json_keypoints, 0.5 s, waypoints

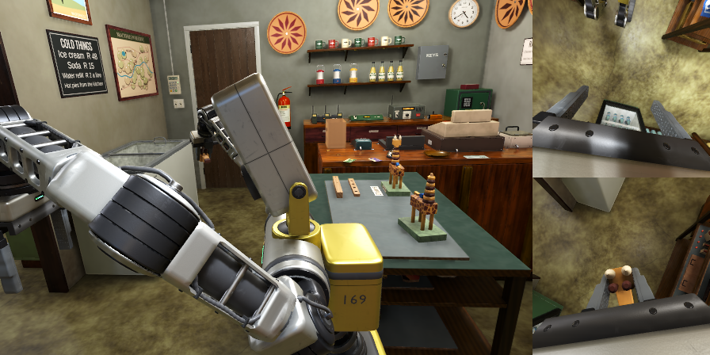R 389 -690 318, 26 -43 -87, -85 -52 0, 37. L 448 191 369, 0 0 -100, 0 100 0, 110. Base. Camera 64 634 635, 5 -95 -30, -100 -4 -5
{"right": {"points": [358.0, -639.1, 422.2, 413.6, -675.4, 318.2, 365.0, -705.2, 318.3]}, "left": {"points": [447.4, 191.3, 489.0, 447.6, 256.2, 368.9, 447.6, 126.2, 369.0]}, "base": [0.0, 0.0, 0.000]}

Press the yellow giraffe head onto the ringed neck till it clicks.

{"right": {"points": [359.0, -639.7, 421.6, 409.7, -678.8, 317.5, 370.5, -702.8, 317.6]}, "left": {"points": [448.3, 190.6, 488.6, 448.3, 255.6, 368.6, 448.3, 125.6, 368.5]}, "base": [-48.2, 0.1, -0.002]}
